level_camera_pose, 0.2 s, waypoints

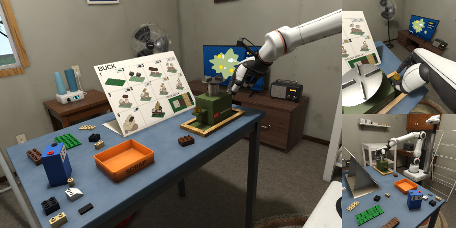R 225 302 930, -49 86 9, 17 -1 99, 16, tips 21 40 177, 23 93 178, 8 62 105, -14 57 94, -30 55 85. Base. Camera 398, -3 37 93, 100 9 0
R556575483451586509517499599016t500500500i500500500m500500500r500500500l500500500 B500500500

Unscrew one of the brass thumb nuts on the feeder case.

R556575483451587509516499599009t500504500i501491500m499500500r500501500 B500499500
